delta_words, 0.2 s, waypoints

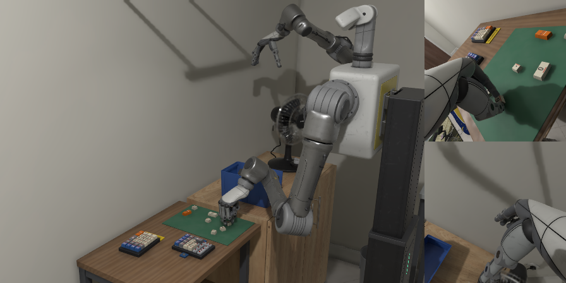R 237 266 1993, 0 100 0, -80 0 60, 104, tips 9 -10 133, 25 112 135, 7 113 135, -11 113 131. L 69 823 1596, 0 100 -1, 86 0 51, 4, tips 16 -36 134, 17 -64 136, 7 -48 73, -11 -45 64. Base. Camera 1647, 0 30 95, 100 -1 0

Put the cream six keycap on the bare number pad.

R right 0t500500500i500500500m500500500r500500500 L left 3 up 14 near 3 cw 3 close 4t501494498i501505499m500500500r500500500 B500500500
